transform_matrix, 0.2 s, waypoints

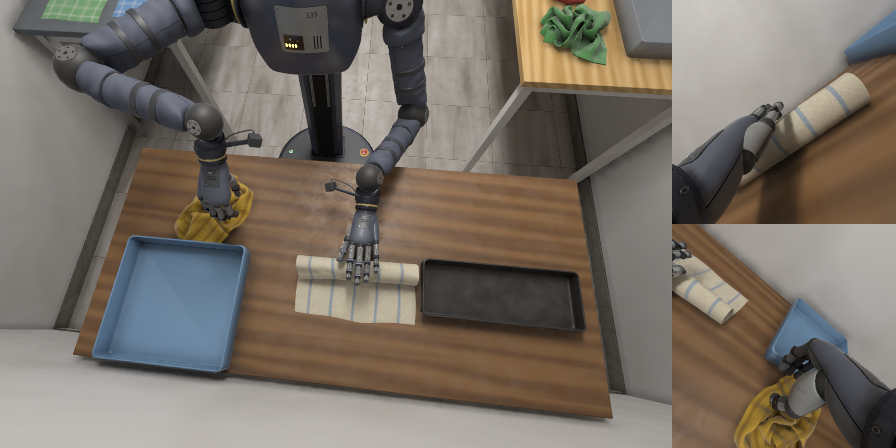R 517 -165 142, -5 0 -100, 100 -6 -5, 36, tips 15 21 125, 21 72 125, 4 73 125, -12 73 122, -27 75 109. L 621 144 15, 55 -4 -83, -83 7 -55, 29, tips 53 -105 75, 27 -143 97, 4 -154 102, -17 -142 102, -40 -123 85. Base. Camera 815 125 877, -32 -4 -95, -4 100 -3
right matrix: 0.064 0.996 -0.054 0.517 0.998 -0.064 0.004 -0.165 0.000 -0.054 -0.999 0.142; gripper: 0.036; thumb: 0.015 0.021 0.125; index: 0.021 0.072 0.125; middle: 0.004 0.073 0.125; ring: -0.012 0.073 0.122; little: -0.027 0.075 0.109
left matrix: -0.085 -0.832 0.549 0.621 -0.996 0.073 -0.044 0.144 -0.004 -0.551 -0.835 0.015; gripper: 0.029; thumb: 0.053 -0.105 0.075; index: 0.027 -0.143 0.097; middle: 0.004 -0.154 0.102; ring: -0.017 -0.142 0.102; little: -0.040 -0.123 0.085
base: 0.000 0.000 0.000

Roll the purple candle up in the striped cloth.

right matrix: 0.064 0.996 -0.054 0.517 0.998 -0.064 0.003 -0.165 0.000 -0.054 -0.999 0.142; thumb: 0.015 0.022 0.124; index: 0.021 0.073 0.125; middle: 0.004 0.072 0.125
left matrix: -0.086 -0.834 0.545 0.588 -0.996 0.074 -0.044 0.147 -0.004 -0.547 -0.837 0.009; gripper: 0.030; thumb: 0.055 -0.104 0.075; middle: 0.004 -0.153 0.102; ring: -0.018 -0.145 0.098
